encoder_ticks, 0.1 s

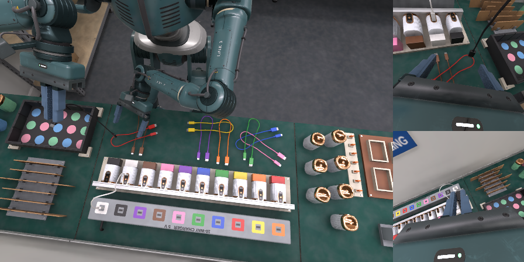R joints 103 38 -78 128 60 -107 -87, 459 -143 402, 75 -16 -65, -21 -98 0, 11. L joints 75 0 -121 113 11 -83 -69, 360 -99 85, 71 -33 -62, -42 -91 0, 100. Torso joints 424. Base. Camera 616 192 825, -34 -4 -94, -11 99 -1
3219,2481,1165,3502,2733,827,1053,11,2904,2047,668,3339,2169,1102,1264,100,424,0,0,2048

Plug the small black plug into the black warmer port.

3219,2481,1165,3502,2733,827,1053,0,2904,2047,668,3339,2169,1102,1264,100,424,0,0,2048
